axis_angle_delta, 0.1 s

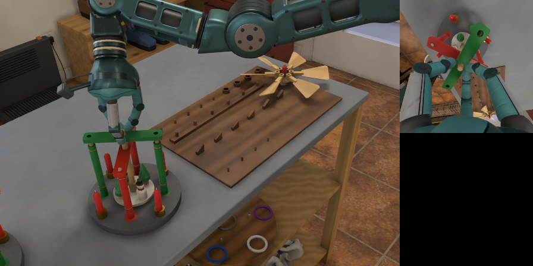R 386 493 194, 1 -1 -100, 86 -51 1, 14, tips 0 -32 152, 6 3 153, -6 3 153. Base. Camera -298 685 690, 70 -38 -60, -51 -86 -5

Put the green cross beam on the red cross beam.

position: 0.0 0.0 -0.6; gripper: 1.7; thumb: 0.0 1.4 -0.5; index: -1.9 -1.2 -1.3; middle: 1.9 -1.2 -1.4
base: 0.0 0.0 0.0
